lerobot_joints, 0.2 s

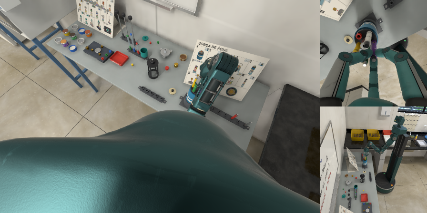R joints 18 25 112 18 -100 161, 510 -102 1091, -1 1 -100, -98 -18 1, 7, tips 0 -11 151, 11 6 151, -10 6 151. Torso joints 818. Base. Head 15 67. Camera 87 15 1688, 38 10 -92, 25 -97 0
{"j1.pos": 17.7, "j2.pos": 24.8, "j3.pos": 111.7, "j4.pos": 18.0, "j5.pos": -100.0, "j6.pos": 161.2, "grip.pos": 5, "thumb_x.pos": 0.0, "thumb_y.pos": -11.1, "thumb_z.pos": 151.4, "index_x.pos": 10.6, "index_y.pos": 6.1, "index_z.pos": 151.1, "middle_x.pos": -10.3, "middle_y.pos": 5.9, "middle_z.pos": 151.4, "t1.pos": 817.7, "forward.pos": 0.0, "left.pos": 0.0, "turn_left.pos": 0.0, "pan.pos": 14.5, "tilt.pos": 66.6}

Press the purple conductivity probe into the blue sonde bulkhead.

{"j1.pos": 17.8, "j2.pos": 24.0, "j3.pos": 110.6, "j4.pos": 17.9, "j5.pos": -98.4, "j6.pos": 160.6, "grip.pos": 12, "thumb_x.pos": 0.0, "thumb_y.pos": 12.2, "thumb_z.pos": 136.7, "index_x.pos": -17.1, "index_y.pos": -10.1, "index_z.pos": 128.7, "middle_x.pos": 17.6, "middle_y.pos": -10.0, "middle_z.pos": 128.7, "t1.pos": 817.5, "forward.pos": 0.0, "left.pos": 0.0, "turn_left.pos": 0.0, "pan.pos": 14.5, "tilt.pos": 66.6}
